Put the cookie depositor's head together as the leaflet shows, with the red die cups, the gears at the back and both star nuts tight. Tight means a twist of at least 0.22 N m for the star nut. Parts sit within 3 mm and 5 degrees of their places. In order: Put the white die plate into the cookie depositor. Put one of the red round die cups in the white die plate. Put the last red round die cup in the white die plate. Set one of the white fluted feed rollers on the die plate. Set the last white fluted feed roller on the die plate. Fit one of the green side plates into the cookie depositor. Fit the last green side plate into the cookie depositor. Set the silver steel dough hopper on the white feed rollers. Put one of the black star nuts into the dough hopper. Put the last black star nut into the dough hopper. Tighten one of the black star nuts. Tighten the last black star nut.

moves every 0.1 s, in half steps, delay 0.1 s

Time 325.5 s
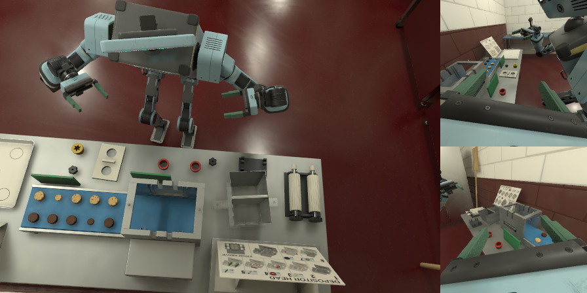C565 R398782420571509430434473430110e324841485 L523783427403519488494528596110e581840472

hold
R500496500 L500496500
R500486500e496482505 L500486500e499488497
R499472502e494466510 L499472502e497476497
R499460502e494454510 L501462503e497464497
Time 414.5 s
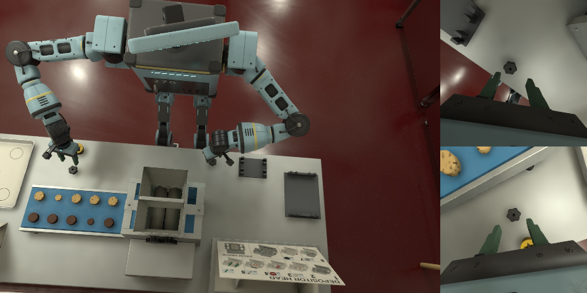C565 R357854385494597475403500525054e331763459 L520852396494600504413497451054e596784409

hold
hold
R498520495 L499518502
R497538492 L499538502
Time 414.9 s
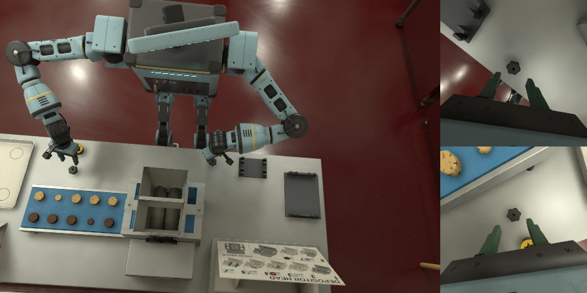C565 R357854385494597475403500525054e331763459 L520854398496600506414500449054e595785409

R498548490502500501500e506510466 L498550504
R496548488 L497550503
R496542488 L497544503
R497538492 L499538502
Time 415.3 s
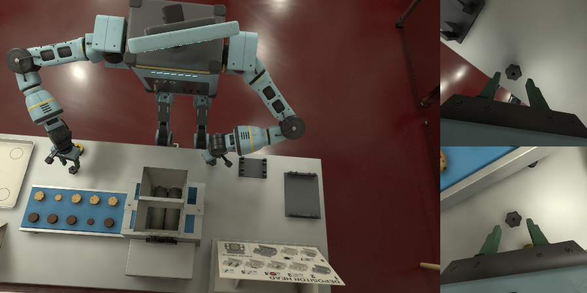C565 R356865382494597476403500525054e332766451 L520865398497600506414500449054e593790410

R498532490 L499532502e494510500
R498528495 L498528504e494508498
R500516496 L497516501
L500506500
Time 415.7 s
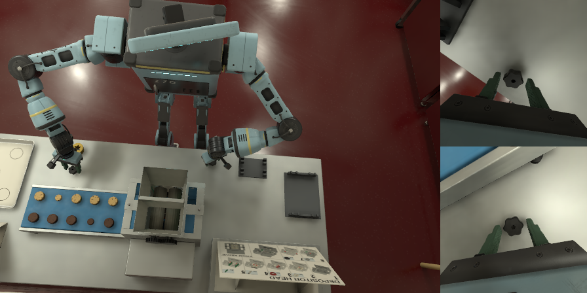C565 R356871381494597476403500525054e333768448 L520871399496600506414500449054e592792410

R500500500
hold
R500500500500500500460 L500500500500502500460
R500500500500500500460 L500500500500502500460
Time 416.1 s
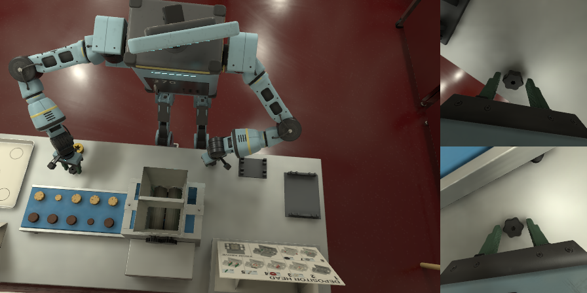C565 R356872381493597475403500525048e333769447 L520872399496600506414500449051e592793410

R500500500500500500460 L500500500500500500460
R500500500500500500466 L500500500500498500463
R500496500 L500496500
R500478500500498500500 L501478498
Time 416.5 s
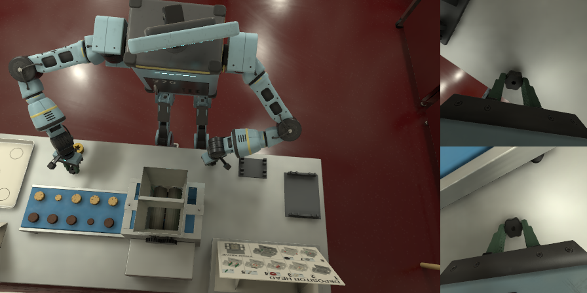C565 R356872381494597476403500525034e333769448 L520871399496600506414500449034e592793410

R503458499500492500500 L501456492498498499500
R509452495500478500500 L502442479498494499500
R515456491500464500500 L504436469499488497500
R518462488502452501500 L506430450498482495500e500462480
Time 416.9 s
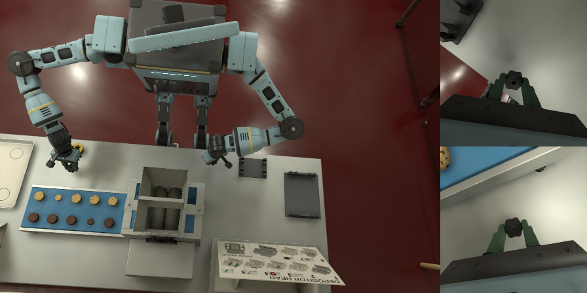C565 R357862380497597475400500509034e332765452 L520860395497600504417500445034e594788409

R520468489503444499500 L507424438497478492500e496458474
R521468487503440499500 L505420431496476494500e491460475
R522468488503440499500 L505422431496476494500e490464476
R526466485500440500500 L503422430496476494500e487462475
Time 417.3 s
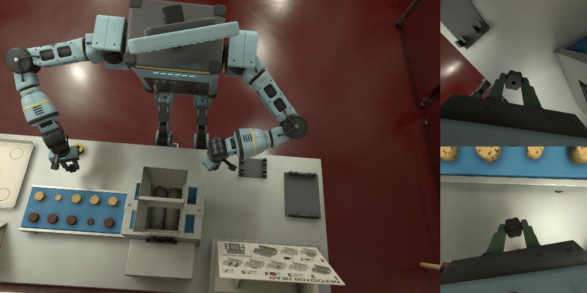C565 R362855377508597478406500466034e332764452 L521843380501600501428502431034e593779403

R528464484500440500500 L501424429495478496500
R536460481503440499500 L500424428495480496500
R540456476503440499500e508490464 L500424428495482496500
R547452470501440498500e511490459 L500424428493484497500
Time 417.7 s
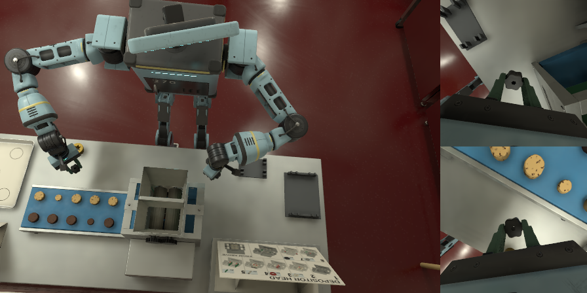C565 R369848374516597484426501433034e332763449 L522828367504600499438501421034e590773399

R553448466501440498500e515488450 L498426428493484497500
R559446464500440500500 L490432424494480498500
R563442457500440500500 L481438421497476501500
R569440455501442498500 L469450420500474506500
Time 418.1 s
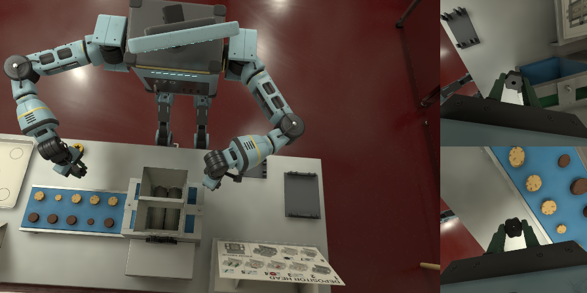C565 R381836366522597493463502407034e336760439 L521812350506600495450499413034e584765394

R569438453501444498500 L458464419502472510500
R570436451499446497500 L452478423506470511500
R570438451499446497500 L450492433505470513500
R572440452499448497500e555476425 L454500448505476513500
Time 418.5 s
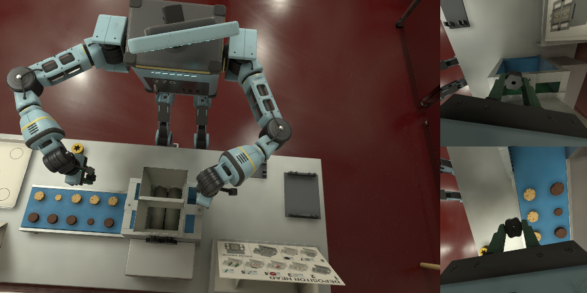C565 R396822356525597503505502400034e344757423 L512805333499600500470499405034e570762386

R572444452501448498500e564476425 L467502465505482509500
R575450451500446500500e575480425 L484502482
R579454446498446499500e585484425 L494500493499496502500
R581466445498446499500e595488429 L500502500
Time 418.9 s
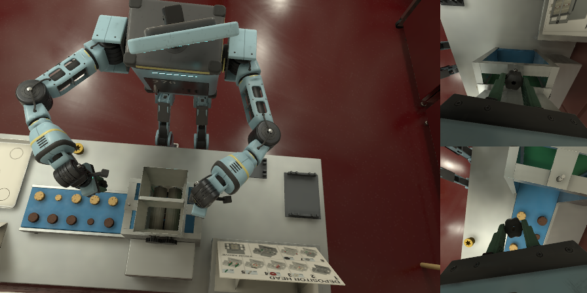C565 R412810346522597513544502410034e358753406 L506805327493600502481500402034e560762383

R583476446498446499500
R581484447496448498500
R574492453496454498500
R556500465498466499500
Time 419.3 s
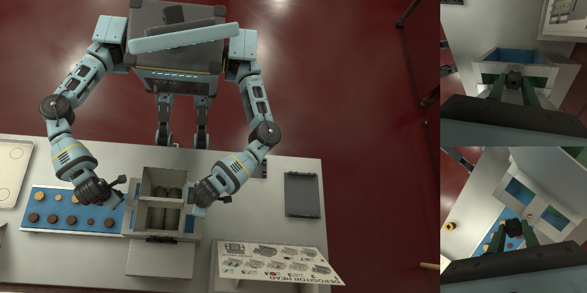C565 R430806334517597520575500434034e380751392 L506805327493600501481500402034e560762383

R538502477498478499500
R518502488498488499500
R504500495
hold
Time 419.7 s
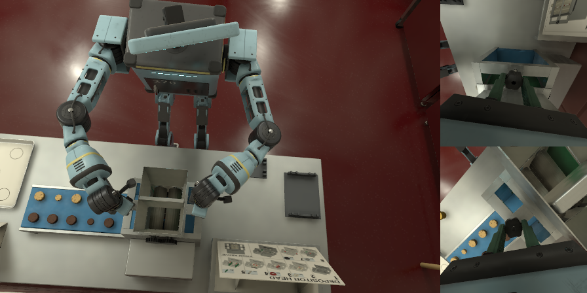C565 R437806330514597522584500446034e395752387 L506805327493600501481500402034e560762383

hold
R498506499 L499506497
R498512499 L500512496
R497516501 L499516497
R497516501 L500514500
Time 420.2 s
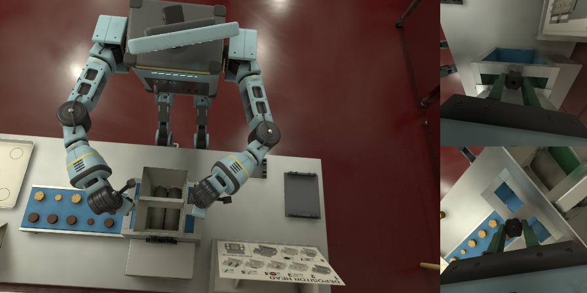C565 R437807330514597521584500446034e395753387 L506806326493600502481500402034e559763383

R500516500 L500516500
R500514500 L500514500
R500508500 L500510500
R500502500
